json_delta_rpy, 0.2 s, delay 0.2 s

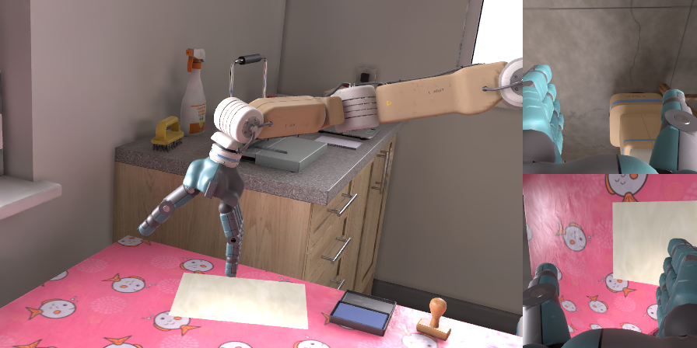R 431 -804 868, 13 -25 -96, -29 92 -27, 156, tips 0 -96 181, 43 93 184, 14 93 184, -14 93 184, -43 93 184. L 669 242 761, 0 0 -100, 0 -100 0, 156, tips 0 97 180, 43 -93 183, 14 -93 183, -14 -93 183, -43 -93 183. Camera 1458 -293 1363, -90 -33 -29, -37 93 9

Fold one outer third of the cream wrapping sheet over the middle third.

{"right": {"position": {"x": -0.3, "y": 1.8, "z": -6.7}, "rotation": {"roll": 0.0, "pitch": 0.7, "yaw": 0.4}}, "left": {"position": {"x": 0.0, "y": 0.1, "z": 0.0}}}
